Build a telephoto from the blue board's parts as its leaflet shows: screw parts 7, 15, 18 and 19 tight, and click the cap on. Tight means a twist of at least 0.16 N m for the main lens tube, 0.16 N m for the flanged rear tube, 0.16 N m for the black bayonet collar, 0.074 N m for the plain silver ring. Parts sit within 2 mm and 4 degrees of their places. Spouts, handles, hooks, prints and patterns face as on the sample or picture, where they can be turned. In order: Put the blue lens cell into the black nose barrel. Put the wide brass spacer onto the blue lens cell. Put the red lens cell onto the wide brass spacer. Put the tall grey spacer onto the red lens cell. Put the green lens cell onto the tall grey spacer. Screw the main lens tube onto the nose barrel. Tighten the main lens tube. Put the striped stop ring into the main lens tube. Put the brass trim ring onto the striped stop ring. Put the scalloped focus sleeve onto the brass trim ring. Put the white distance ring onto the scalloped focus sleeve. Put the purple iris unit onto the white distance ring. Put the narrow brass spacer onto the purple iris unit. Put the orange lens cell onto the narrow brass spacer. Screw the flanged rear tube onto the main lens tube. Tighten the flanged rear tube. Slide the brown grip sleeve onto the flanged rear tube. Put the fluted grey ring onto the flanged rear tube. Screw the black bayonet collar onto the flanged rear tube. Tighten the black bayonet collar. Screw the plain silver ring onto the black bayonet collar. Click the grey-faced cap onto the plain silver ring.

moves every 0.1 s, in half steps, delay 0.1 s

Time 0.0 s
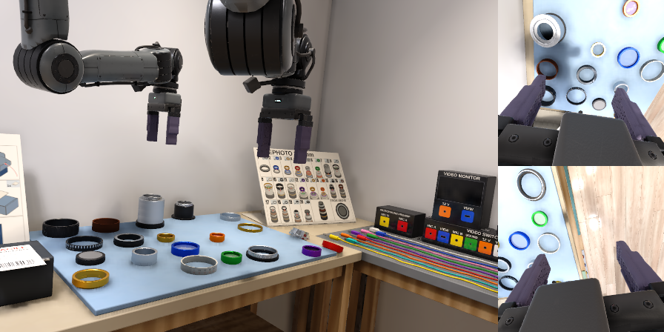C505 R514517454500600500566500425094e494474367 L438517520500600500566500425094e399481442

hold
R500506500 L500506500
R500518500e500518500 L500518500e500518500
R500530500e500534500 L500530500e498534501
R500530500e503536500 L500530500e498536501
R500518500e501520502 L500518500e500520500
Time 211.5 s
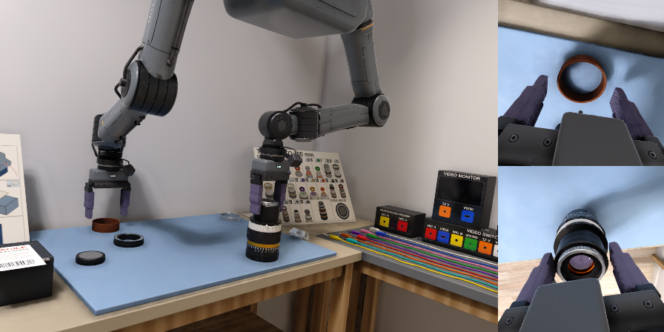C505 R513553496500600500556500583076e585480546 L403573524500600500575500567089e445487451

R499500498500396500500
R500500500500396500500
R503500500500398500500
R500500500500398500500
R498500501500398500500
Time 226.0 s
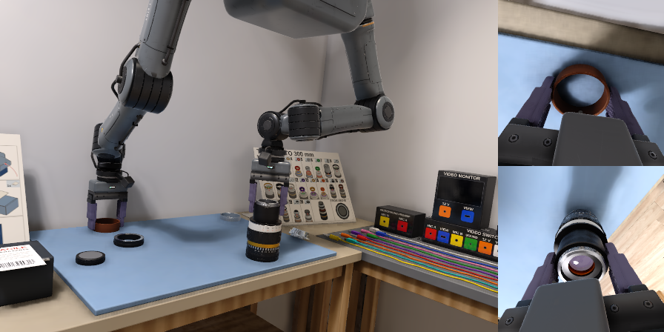C505 R512554496500600500596500473066e583484529 L402581525500600500575500567072e442486455

R502508499500608500500e512498483
R500508500500602500500e513496477
R500508500500578500500e512496473
R501508502500552500500e510496480
R501508502500528500500e509496485
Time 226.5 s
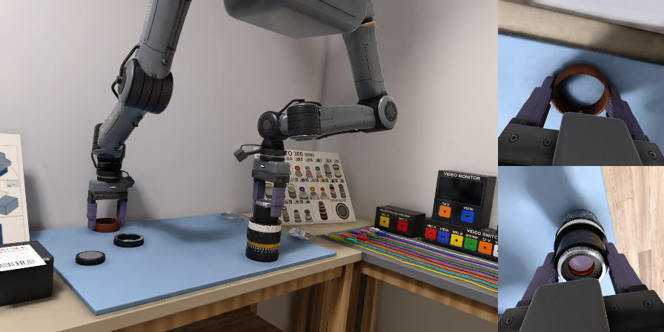C505 R512554496500600500550500413066e584484526 L402581525500600500575500567072e442486454

Re506496488
hold
hold
R500502500502504499513
R500500500
Re501498507
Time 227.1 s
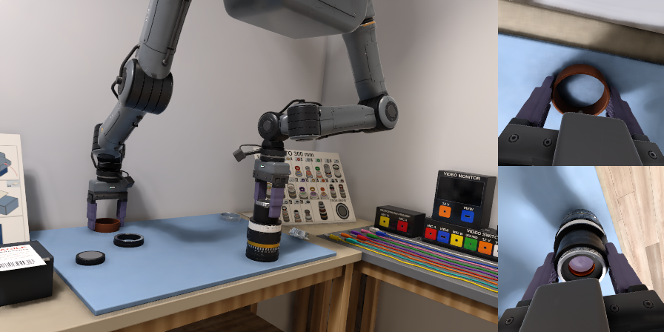C505 R512554496500600500546500411066e583484527 L402581525500600500575500567072e442486454

R500500500500504500500
hold
hold
R501500502
hold
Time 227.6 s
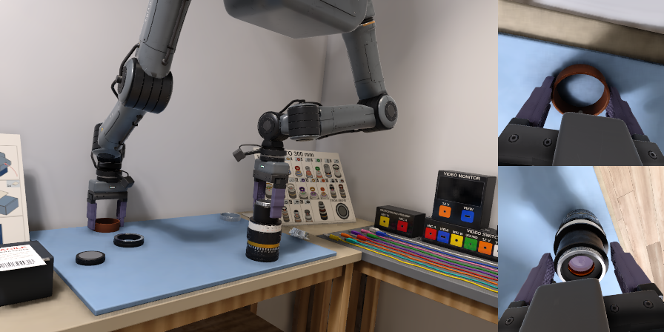C505 R512554496500600500545500411079e584484527 L402581525500600500575500567072e442486455

hold
hold
R496482498500490500509e460510559 L512490496
R496462498500478500500e421512617 L528478494
R498450507500470500500e407498635 L544470491
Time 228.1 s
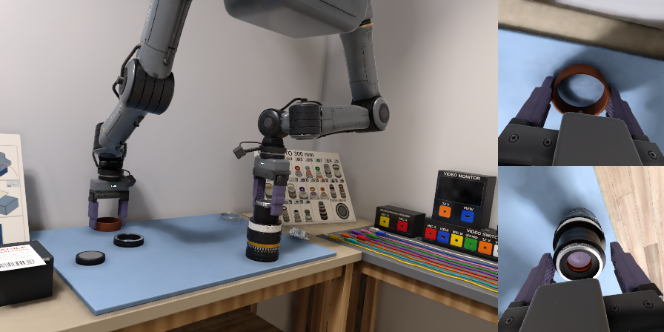C505 R512550495499600500552500414079e575485540 L405578524500600500575500567072e444487452

R502442506499466498500e419482618 L557466486
R501446517500464497500e460476586 L569464482
R491458545500458497500 L580460479
R482476572500454500500 L590458476
R477496588498452501500 L593458476
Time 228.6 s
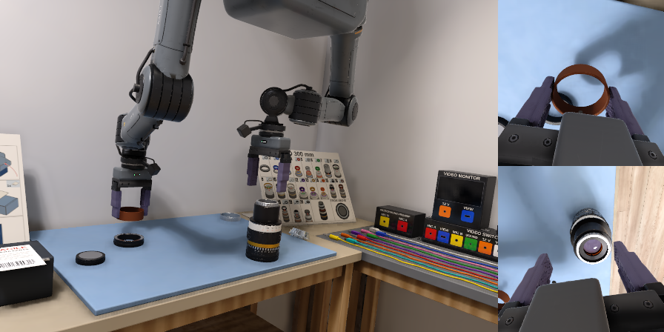C505 R510538505500600500579500439088e570480559 L425567519500600500575500567072e458490438

R475512595500452500500 L593460476
R475524598500452500500 L590462476
R472528598501454502500 L590462476
R476532597503454500500 L592464475
R474536601503452500500 L594464478
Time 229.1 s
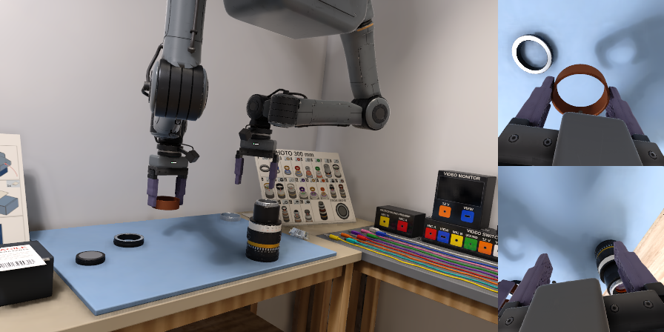C505 R503544532500600500598500480088e583483536 L451556512500600500575500567072e464488424

R475538598503452500500 L593464476
R475540595503452500500 L593464473
R476542597502452499500 L596466477
R475544595500454500500 L594466478
R475544595501452502500 L596468477
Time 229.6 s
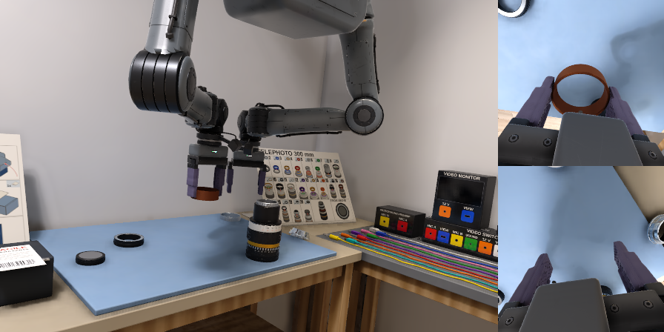C505 R497555558501600500597500525088e568488513 L477546505500600500575500567072e457486417

R475546592501452502500 L597470475
R474548591501452502500 L597474475
R473550589501456502500 L597478475
R474552584500464500500 L597486475
R477550576500476500500 L590498479
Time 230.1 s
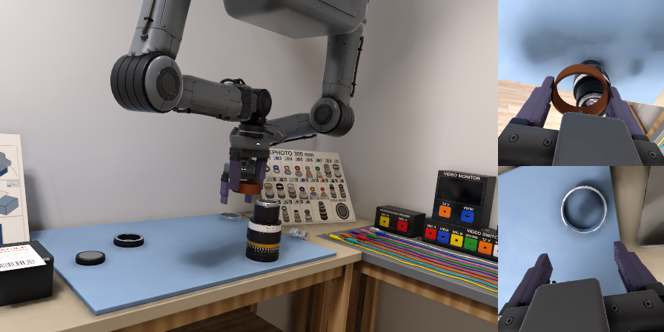C505 R491569583500600499578500563088e547489519 L504540498500600500575500567072e451487424

R483542553501488502500 L560512486
R491530527 L529520492
R495516509 L512514496
hold
hold
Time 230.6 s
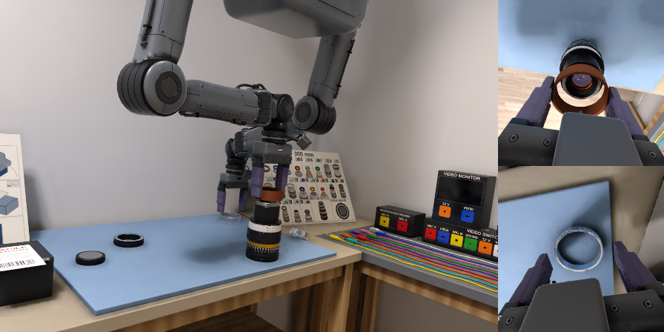C505 R488575591500600500574500567088e541489525 L512543495500600500575500567072e452488428

hold
R499506496 L500512503
R499514493 L500526503
R498522494 L498524501
R499526498 L498518501
R500522500 L498522501
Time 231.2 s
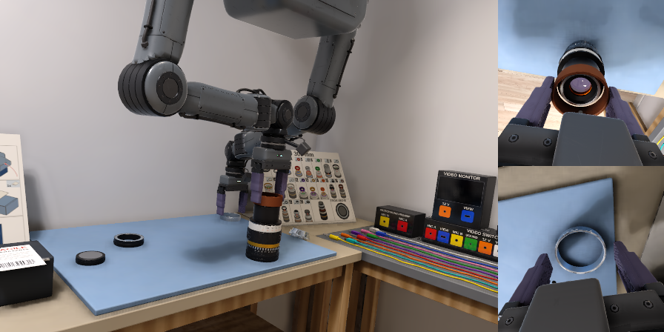C505 R488579590500600500574500567088e539489525 L512547496500600500575500567072e452488428

R503516500502500499471 L500530500
R500508500 L500534500
L500532500
L500524500
R501502502 L500516500500500500513
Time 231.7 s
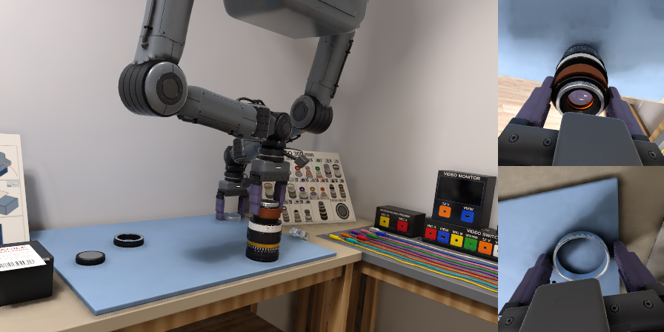C505 R488582590500600500574499567075e539488526 L512555496500600500575500567072e452488429

L500508500
hold
L500502500
hold
hold
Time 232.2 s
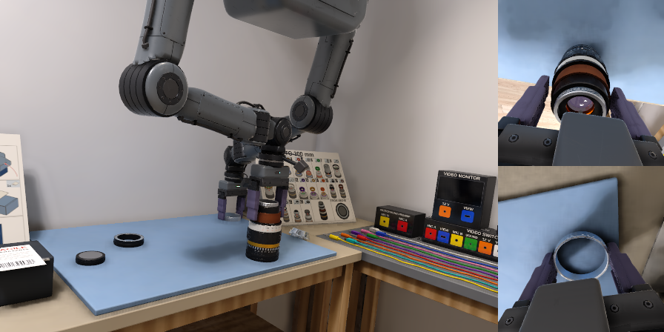C505 R488582590500600500574500567071e539488526 L512557496500600500575500567085e452488429

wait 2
R504486492500496500500 L500482500500500500505
R507472479500492500500 L500462500
R511456456500488500500 L499442498
R517446434500484500500 L490430500
R520444418498484501500 L464444500
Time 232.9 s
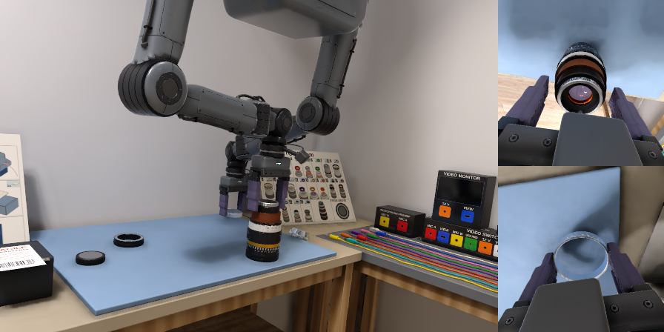C505 R490574583500600501570499572071e548489518 L512547496500600500575500567090e452488428

R522448414498482501500 L436470502e493490458
R522450410499482498500 L413496502e496486445
R524454410499482498500 L403514502e499486443
R524456410500482500500 L400526504e507486447
R523456409500484500500 L401532503e519488455
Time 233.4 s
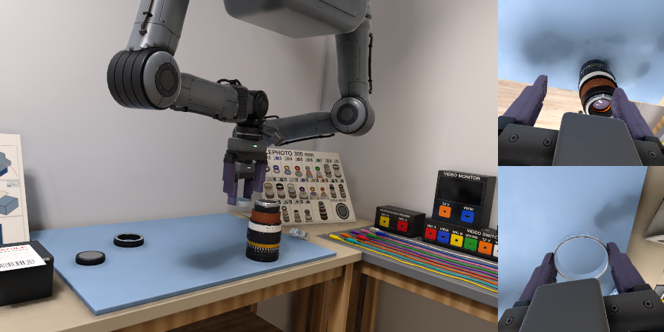C505 R496560559500600501557500582071e571487510 L491543497500600500575500567090e452485414

R524458410499484498500 L404536503
R524460410497482500500 L402538505
R523462409498482501500 L402540505
R523464406500482500500 L404542503
R523466406500482500500 L407544504
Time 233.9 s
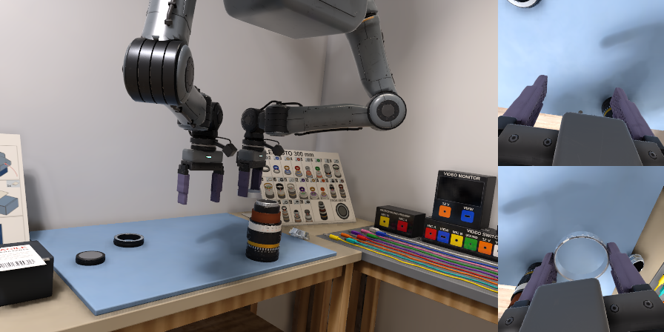C505 R503549534500600501542500591071e590481523 L464554497500600499575500566090e462484409

R523468406498484501500 L405544505
R523470402497484500500 L407546501
R524476403499482498500e463496597 L408548503
R522486407500486500500e447502579 L410548504
R521496413498490501500e444508548 L414548503
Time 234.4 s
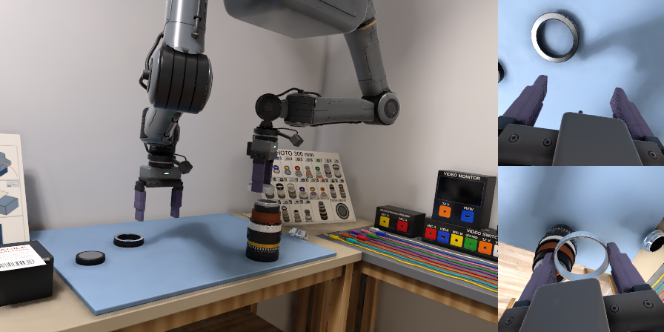C505 R510541507500600501527499596071e586478550 L439567498500600500575500567090e465486418

R515510438e463510514 L437540501
R504520466e485510491 L462528499
R501516484e497506487 L483514501
R499506496500500500500e499502496
hold
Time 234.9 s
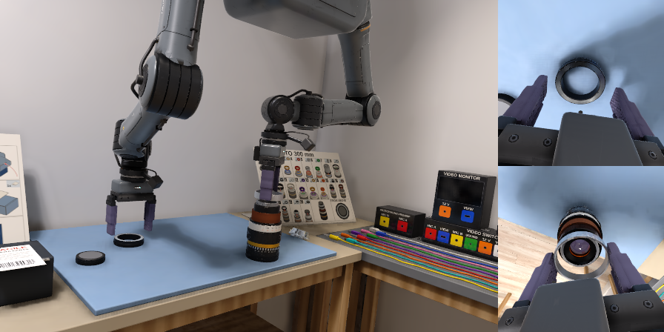C505 R513544496500600500524500597071e581480551 L426575499500600500575500567090e461488423

hold
R498514501 L502514499
R499526498 L500526500
R500522497 L500528500
R497512500 L500524500502500499470
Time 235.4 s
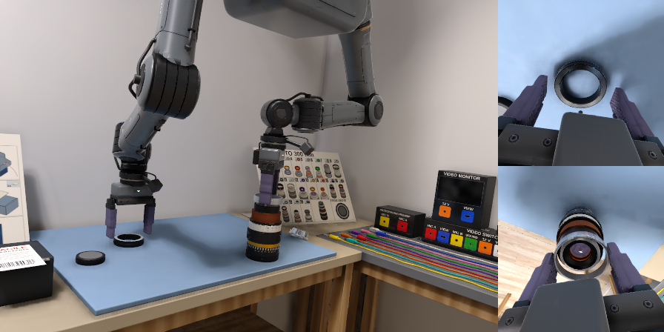C505 R513548495500600500524500597071e582480548 L426579499500600499575500567090e459488424

R497514502 L500516500
R499520498
R500518500
R500512500500500500513
hold
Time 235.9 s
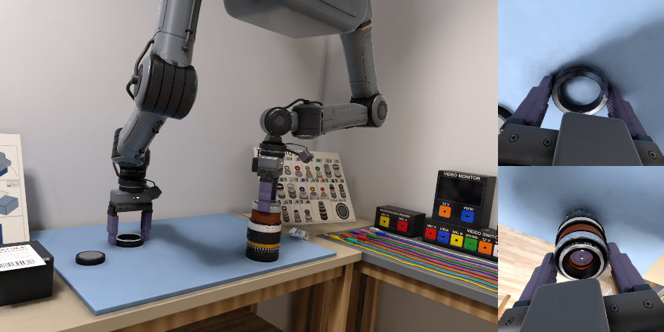C505 R512552495500600500524500597071e584481545 L426581499500600500575500567074e459488424

R501504502
hold
hold
hold
R497482500501492502500 L504490499500492500500
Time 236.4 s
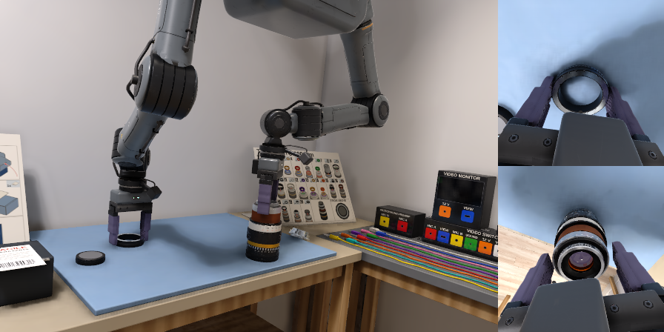C505 R512552496500600500524500597084e584481545 L426581499500600500575500567073e459488424

R498458501501484504500 L513476500500484500500
R504436512502478509500 L531462501500474500500
R514426525501472512500 L550452499500466500500
R529448551501470512500 L564448498500464500500
R539478566499470511500 L567452499498464501500
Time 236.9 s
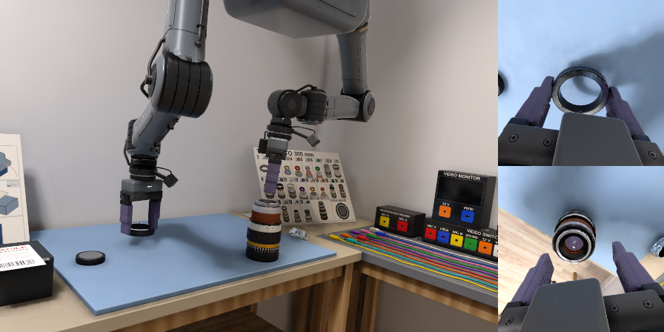C505 R515537502491600501502499600084e582473564 L436570498500600500555500584073e467486418

R536500560499476508500 L557464499500472500500
R528514546499482506500 L542476498500480500500
R517520542501486507500e596458438 L529478498500482500500
R526522543501486507500e568454470 L532480498500484500500
R530528555501482507500e546452500 L546476500500480500500
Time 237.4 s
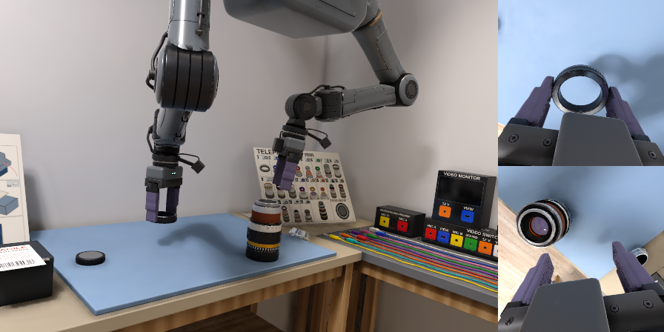C505 R523540515484599498484500599084e610460553 L449563498500600500536500593073e469485412

R537542567497474510500e534446522 L557466499500470500500
R547554575496470511500 L572460498500464500500
R549558576496468511500 L578460500500464500500
R545560574496468511500 L577462498500464500500
R542562574494470512500 L577462498499462498500
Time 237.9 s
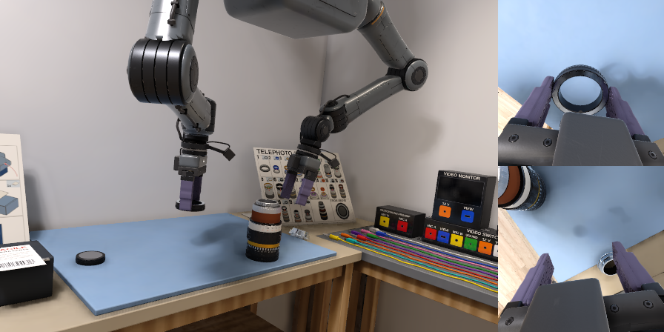C505 R535555535476597489458500591084e615446563 L468553497499600501504499600073e457483409

R542566571493468511500 L580464499499462498500
R541568567493468511500 L582466498500464500500
R533560553495472509500 L580468496500464500500
R523544536495480506500 L583470496499462498500
R512526519495488504500 L584472498499462498500
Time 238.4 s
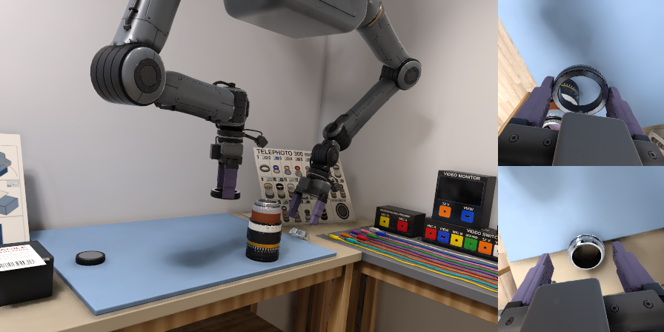C505 R545571551472593477435500576084e612447567 L490543496500600500468500595073e443485422

R506512508498494501500 L584476498500464500500e495510562
L582486498500464500500e511510557
L577498498500462497500e523510553
L560508499502466499500e525508536
L534516499500474500500e521506514
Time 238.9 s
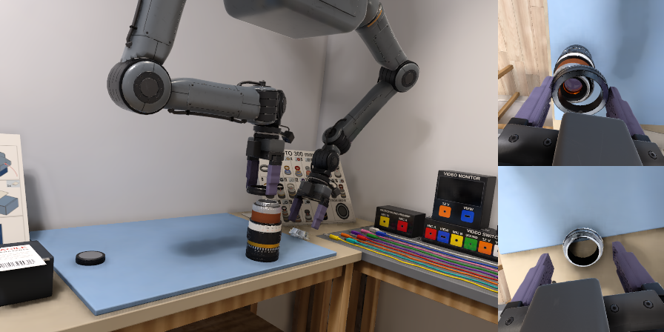C505 R546572552472593476433500575084e611448567 L511541496500600500438500579073e445488437

L512516499500484500500
hold
hold
hold
L500506500
L498512501
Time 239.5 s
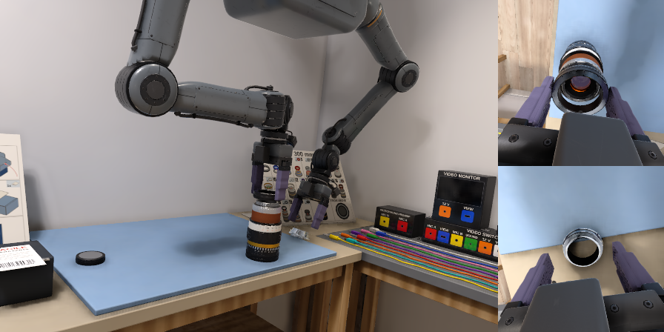C505 R545572552472593476433500575084e611448567 L512543495500600500433500574073e447488437

L500512500
L500510500
L498510501
L498510501500504500500
L500506500500532500500
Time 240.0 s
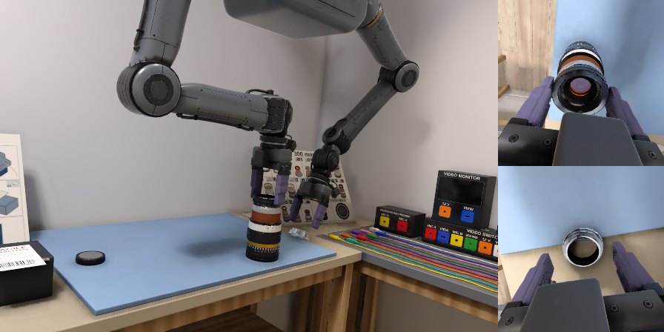C505 R545572552472593476433500575084e611448567 L512546495500600500433500574073e449488435

R498500501 L500506500500564500500
L500506500500586500500
L500506500500600500500
L500506500500606500500
L499506498500606500500
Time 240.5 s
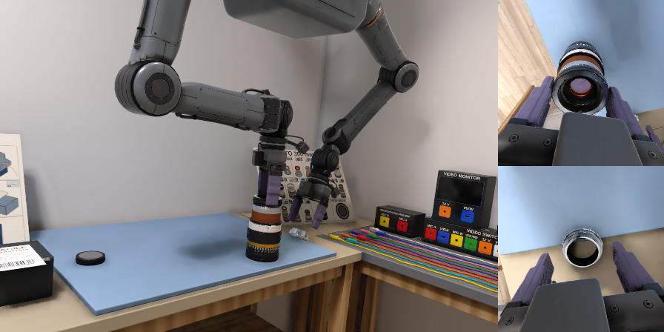C505 R545572552472593476433500575084e611448567 L512546496500600500498500600073e449488431

L500506497500606500500
L500506497498606501500
L500506497498606501500
L499506496500606500500
L499504496498608501500
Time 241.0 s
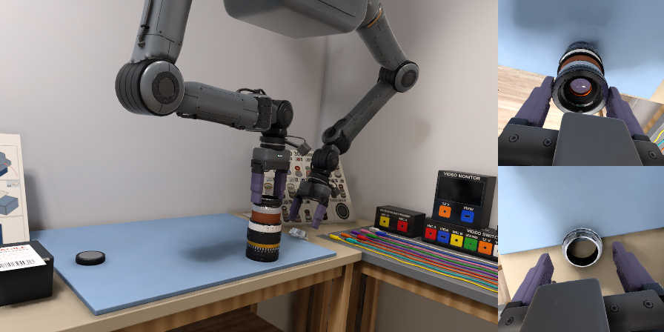C505 R545572552472593476433500575084e611448567 L512546496500600501583499556073e451488428

L499504496498608501500
L498504497498606501500
L498504497498606501500
L496504495498608501500
L496504495498608501500
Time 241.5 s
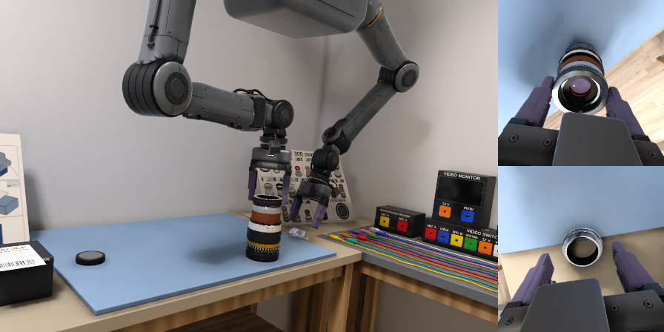C505 R545572552472593476433500575084e611448567 L513547496501600501592500460073e456488427

R499500498 L496504495498606501500
L496504495498606501500
L495504496498606501500e525502509
L496504498500606503500
L496504498501608502500
